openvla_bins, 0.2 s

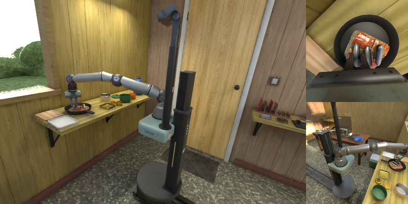R -654 28 1227, -7 94 32, 87 -10 49, 20. Base. Camera 523, 7 -94 -32

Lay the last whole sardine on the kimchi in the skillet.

128 132 130 128 128 128 59 128 128 128
